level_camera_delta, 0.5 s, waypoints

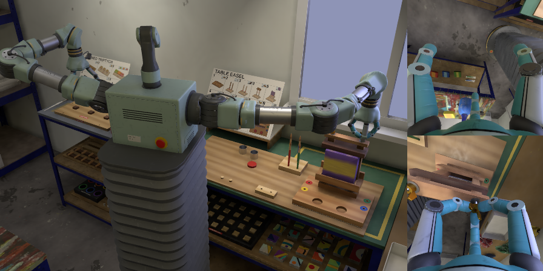R 594 809 1338, 1 100 2, 68 1 -74, 10, tips 0 -14 132, 12 7 132, -10 5 132. L -562 690 1645, 0 100 0, 99 0 17, 142, tips 0 82 147, 71 -41 147, -71 -41 147. Base. Camera 1131, -1 50 86, 100 3 0

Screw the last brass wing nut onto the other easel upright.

R499500500500500500490t500505497i493494494m503499499 L499500500500500500500 B500500500
